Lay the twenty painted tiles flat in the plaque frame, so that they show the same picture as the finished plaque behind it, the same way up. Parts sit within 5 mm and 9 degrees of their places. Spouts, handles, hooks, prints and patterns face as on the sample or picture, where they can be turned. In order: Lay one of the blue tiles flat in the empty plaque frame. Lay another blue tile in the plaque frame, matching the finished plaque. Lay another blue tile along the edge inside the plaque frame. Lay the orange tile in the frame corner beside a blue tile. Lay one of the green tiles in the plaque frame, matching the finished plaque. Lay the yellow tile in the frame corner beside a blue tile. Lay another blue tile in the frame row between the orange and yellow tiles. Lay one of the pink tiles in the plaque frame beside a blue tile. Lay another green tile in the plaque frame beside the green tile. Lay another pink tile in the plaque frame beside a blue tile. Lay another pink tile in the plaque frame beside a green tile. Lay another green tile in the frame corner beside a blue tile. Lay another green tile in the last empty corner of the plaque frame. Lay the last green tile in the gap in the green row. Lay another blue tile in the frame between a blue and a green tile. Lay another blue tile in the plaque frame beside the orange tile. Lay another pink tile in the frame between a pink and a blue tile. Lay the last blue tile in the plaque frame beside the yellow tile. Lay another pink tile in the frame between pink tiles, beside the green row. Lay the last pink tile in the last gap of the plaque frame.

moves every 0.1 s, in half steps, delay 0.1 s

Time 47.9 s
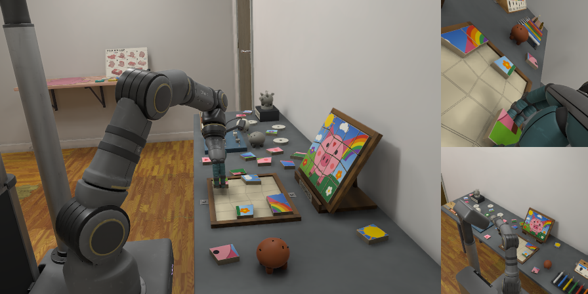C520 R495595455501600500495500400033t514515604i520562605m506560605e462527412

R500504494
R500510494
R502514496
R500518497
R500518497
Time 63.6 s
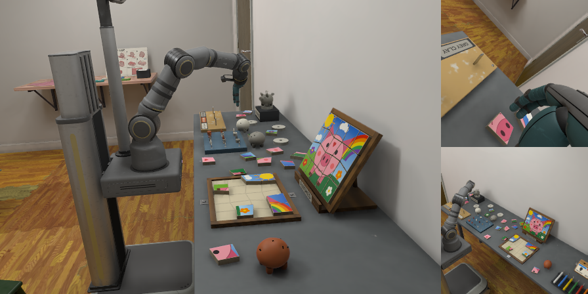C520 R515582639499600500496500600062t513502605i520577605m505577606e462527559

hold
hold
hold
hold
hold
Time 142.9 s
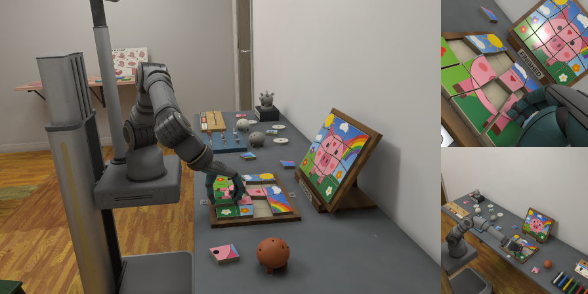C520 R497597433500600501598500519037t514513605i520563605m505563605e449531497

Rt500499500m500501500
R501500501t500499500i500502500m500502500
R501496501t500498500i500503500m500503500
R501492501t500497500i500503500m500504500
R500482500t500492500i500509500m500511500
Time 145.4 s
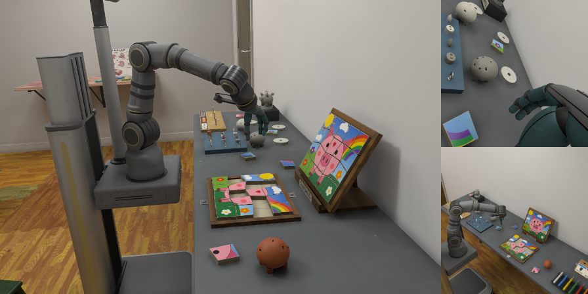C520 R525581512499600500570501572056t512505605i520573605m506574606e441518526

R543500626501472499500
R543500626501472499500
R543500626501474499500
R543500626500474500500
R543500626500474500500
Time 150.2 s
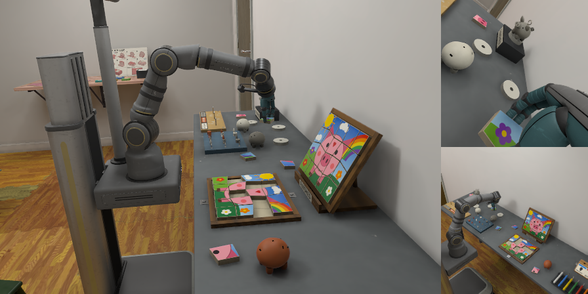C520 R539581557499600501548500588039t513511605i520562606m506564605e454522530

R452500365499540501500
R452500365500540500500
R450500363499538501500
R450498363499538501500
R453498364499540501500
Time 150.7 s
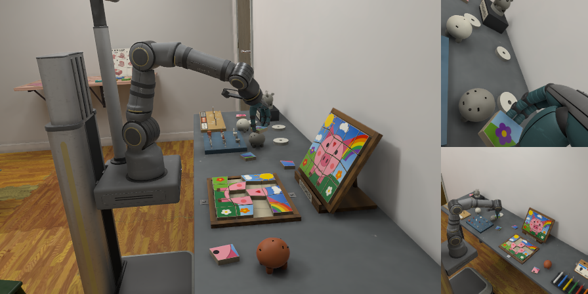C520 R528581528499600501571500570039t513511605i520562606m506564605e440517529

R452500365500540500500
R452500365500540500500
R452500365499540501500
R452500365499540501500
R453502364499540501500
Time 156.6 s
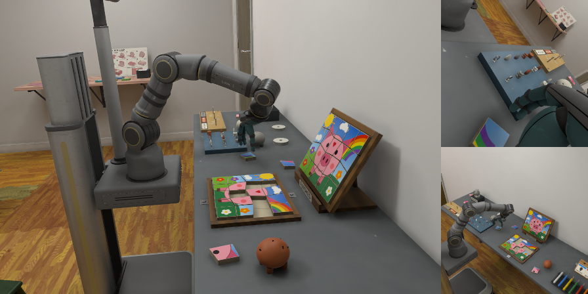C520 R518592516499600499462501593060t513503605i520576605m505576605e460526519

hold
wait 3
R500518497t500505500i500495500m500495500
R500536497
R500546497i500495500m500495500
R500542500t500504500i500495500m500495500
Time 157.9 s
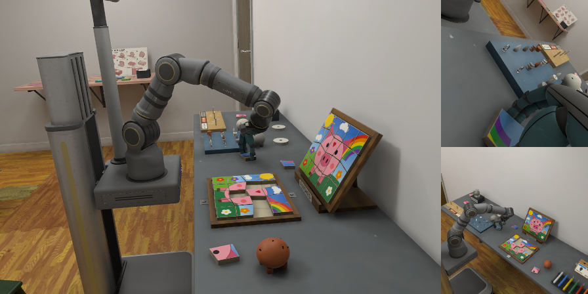C520 R518601516499600499462501593042t513510605i520565605m505566605e462528518

Rt500501500i500499500m500499500
Rt500505499i500499499m500498499
Rt501511499i499497499m500495499
Rt501513499i499495500m500495499
R500498500t500511499i499495500m500495499
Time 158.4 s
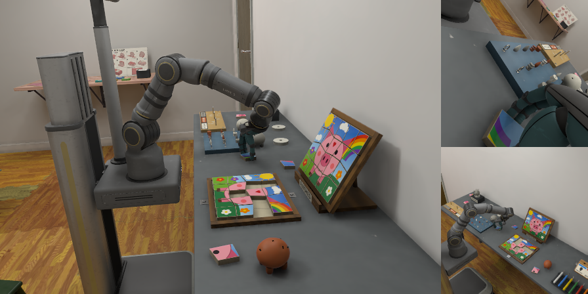C520 R518601516499600499462501593040t513511604i520564605m505565605e462528518

R500486500t500511499i499494500m500493499
R501472499i500493499
R500458492500506500500
R501452483500518500500
R502464463500540500500
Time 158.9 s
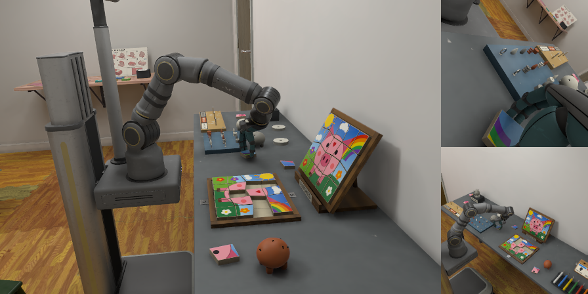C520 R518597516499600499463501593039t513512605i520563606m506564606e461527518

R502480446500560500500
R501494431501576499500
R502498425501582499500
R502500422500586500500
R503500421500586500500
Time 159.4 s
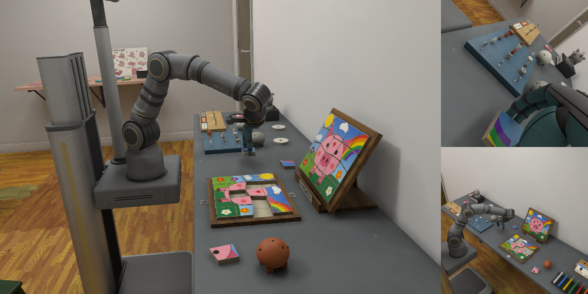C520 R518592505499600500504500600039t513511605i521563606m506564606e455525516

R502500419500588500500
R502498419500588500500
R500498421500588500500
R502498422500586500500
R502500422500586500500
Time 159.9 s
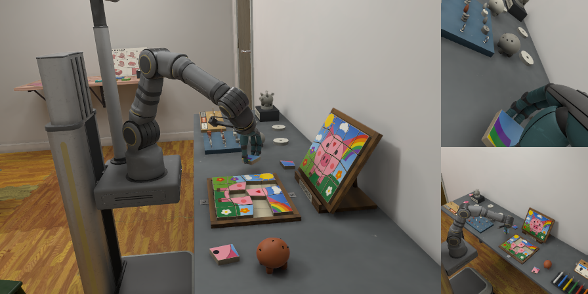C520 R518592488499600501564500577039t513511605i521563606m506564606e449522515

R503500421500586500500
R502500419500588500500
R502498422497588500500
R502500422497588500500t501512498i499495499
R503498424497586500500
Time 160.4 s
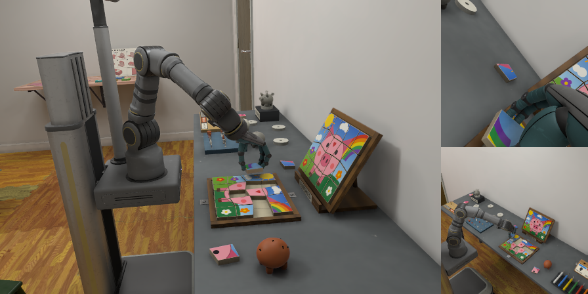C520 R518593471499600502597500523039t513511605i521563606m506564606e445521517

R503500421500586500500
R503498421500586500500
R502500422500586500500
R503500424497588500500
R503500424497588500500
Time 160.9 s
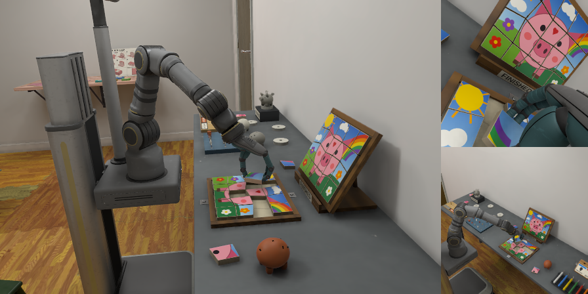C520 R518592454500600502592501460039t513512604i520563605m506564606e446521518

R505500422499588501500
R505500422500586500500
R505500422499586501500
R505498422499588501500
R503498424497586503500
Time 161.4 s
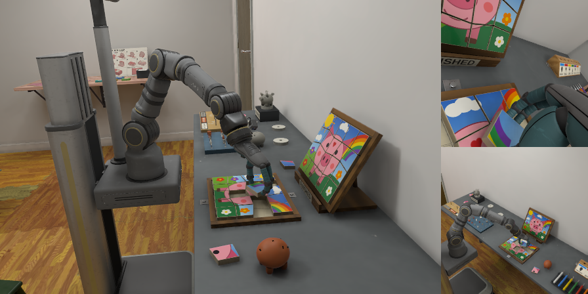C520 R519593437502600502549501413039t513512604i520563605m506564606e458525519

R503500435499574501500
R502502449497558500500
R501510469497538500500
R501516483
R500516494500508500500
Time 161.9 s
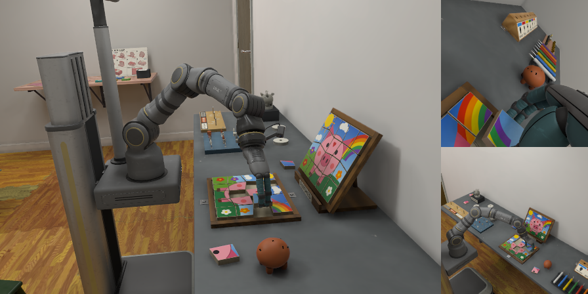C520 R519593424502600500500500400039t513512604i520563605m506564606e473538516

hold
R500502500500500500500
hold
hold
R503500500500498500500
R503504500500496500500
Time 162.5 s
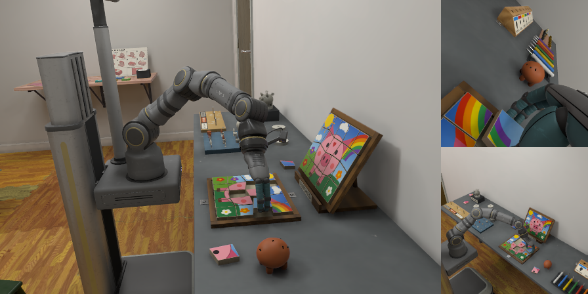C520 R519595423501600500497500400039t513512604i520563605m506564606e474540516

R503508500
R500512500
R500514500
R500516500
hold
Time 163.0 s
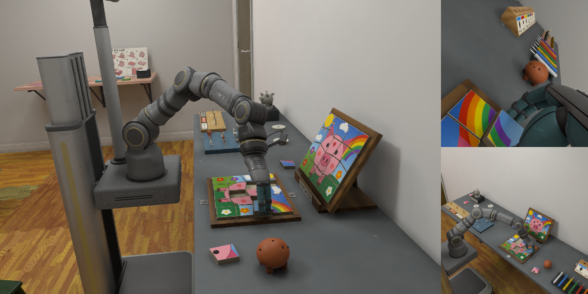C520 R519597423501600500499500400039t513512604i520563605m506564606e475540516

hold
hold
hold
R500500500t501506499i500497499m500497499
R500502500t501500500i500499500m500499500
R500500500t500499500i500501500m500501500
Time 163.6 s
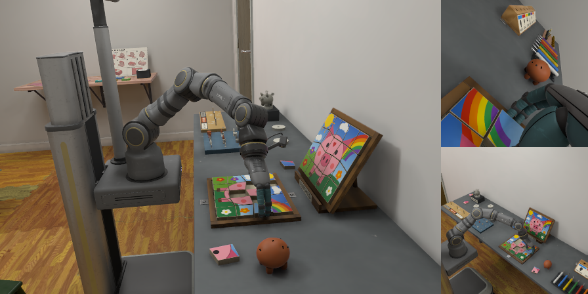C520 R519598423501600500498500400040t513511604i520563605m506564606e475540516

R500498500t500499500i500502500m500502500
R500494500t499499500i500503500m500503500
R500490500t500498500i500503500m500503500
R500482500t499495500i500508500m500507500
R500476500t500497500
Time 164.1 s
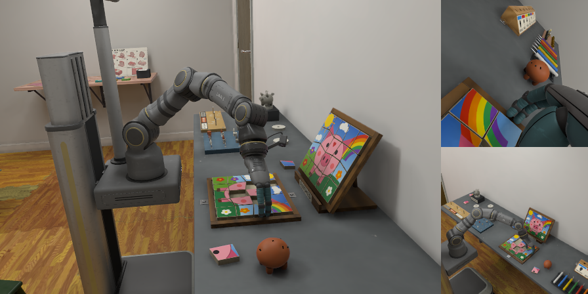C520 R519597423501600500499500400046t513508604i520566605m506567606e475540516

R500468500i500505500m500504500
R500464500
R500472500
R500484500
hold
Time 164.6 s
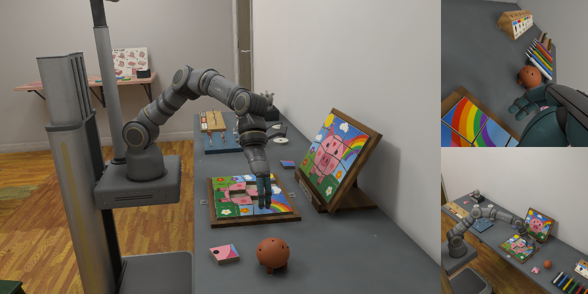C520 R519591423501600500498500400054t513506604i520572605m506572606e474539515

hold
hold
B500501500
B500506500
B500516500
B500530500
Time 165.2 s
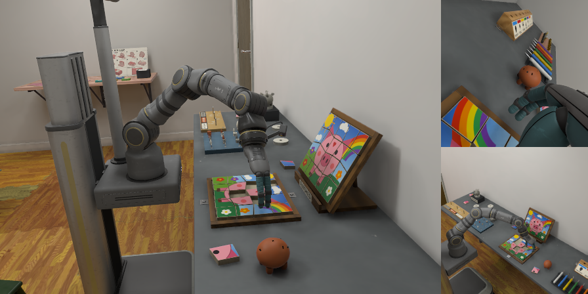C520 R519591424501600500498500400054t513506604i520572605m506572606e473539516

B500542500
B500553500
B500560501
B500567501
B500570501
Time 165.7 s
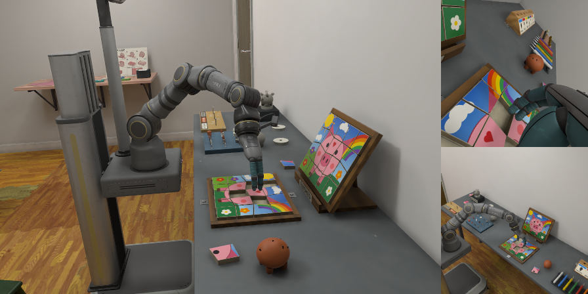C520 R517591448501600500499500400054t513506604i520572605m506572606e472539537

B500572500
B501570500
B501566500
B500560500
B500552500
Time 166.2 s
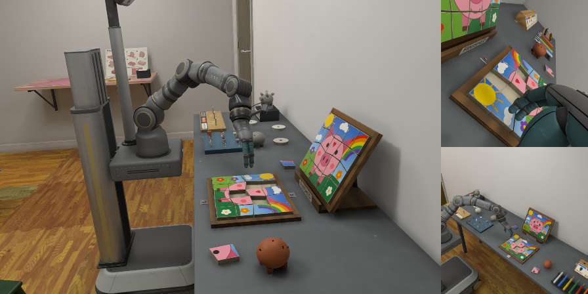C520 R515591483501600500499500400054t513506604i520572605m506572606e469539572

B500542500
B500531500
B500518500
hold
hold
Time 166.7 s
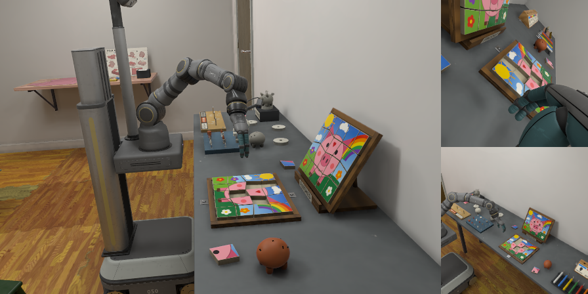C520 R513591500502600500499500400054t513506604i520572605m506572606e468539591

hold
hold
hold
R499488514500498500500
R499476531500496500500
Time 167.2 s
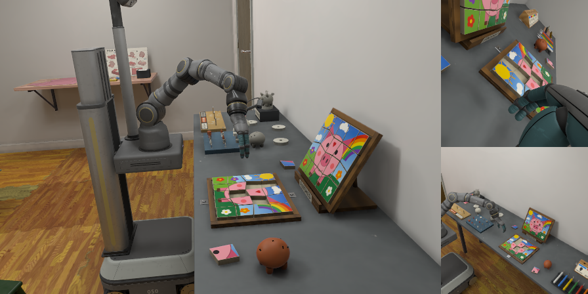C520 R514591499501600500499500400054t513506604i520572605m506572606e468539591

R497456562500492500500
R495446589500490500500
R493450613500486500500
R492468624500486500500
R492486630501484501500
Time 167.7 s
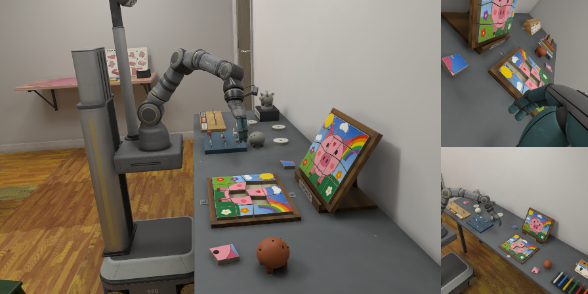C520 R513582515502600500506499400054t513506604i520572605m506572606e461530601

R493496631501484501500
R493500631501484501500
R495500630501484501500
R494500620501486501500
R495500610501486501500
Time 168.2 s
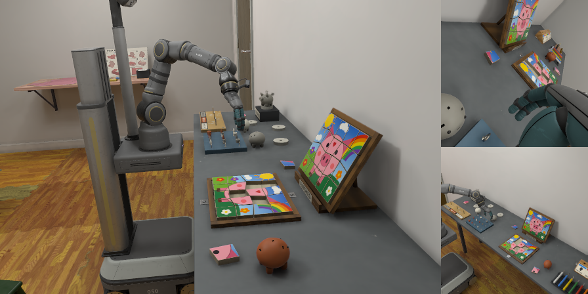C520 R512581543502600500517500402054t513506604i520572605m506572606e443520614

R496504605501488501500e406482404
R497506609501486501500e417494381
R498502616500484500500e438502394
R498496622500484500500e463506442
R499494629500484500500e483504475
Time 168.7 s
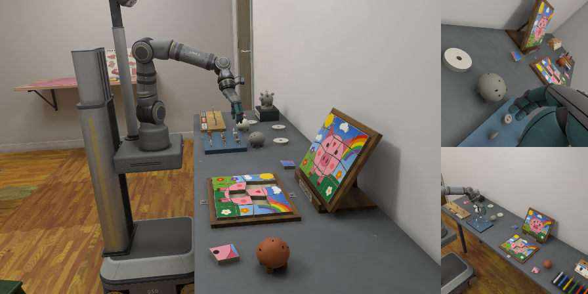C520 R511582567502600500527500404054t513506604i520572605m506572606e425517598

R499498632501484501500e496502496
R500500633500484500500e505498509
R500500630501484501500
R503500630501484501500
R505500629501484501500
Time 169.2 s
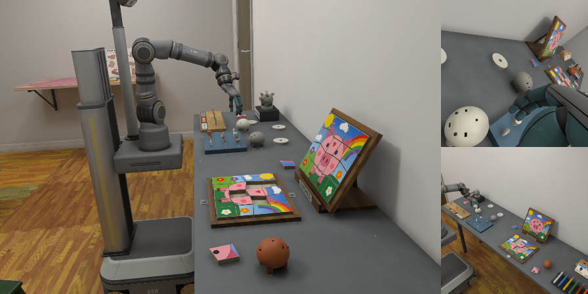C520 R511581595502600500539499408054t513506604i520572605m506572606e423517597

R506500630500484500500
R507500629500484500500
R510500629500482500500
R513500629503482500500
R516500629503482500500
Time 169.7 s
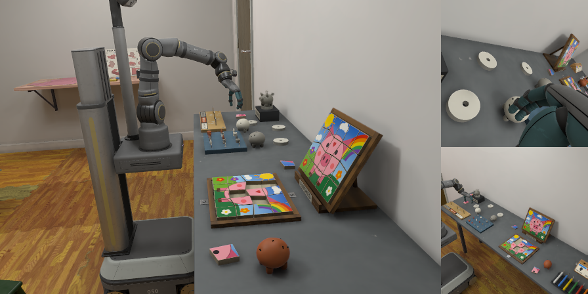C520 R512581623501600500549499413054t513506604i520572605m506572606e428516609

R520500628503484500500
R527500627500484500500
R536500625500484500500e526532602
R544500622500484500500
R556500617501484499500
